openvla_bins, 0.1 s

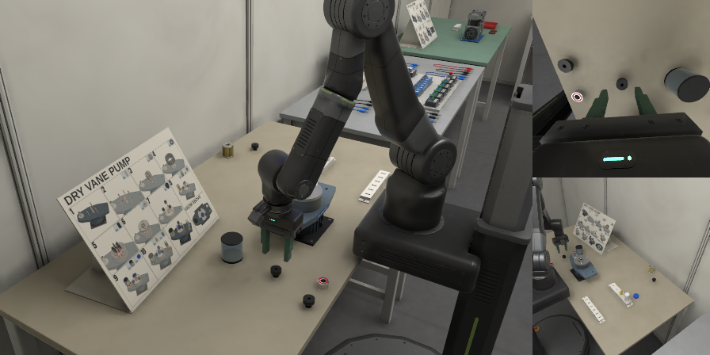R 25 179 1174, -1 87 49, -86 -25 43, 48. Base. Camera 799, 1 -88 -48

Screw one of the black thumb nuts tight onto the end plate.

128 129 128 128 128 128 112 128 128 128
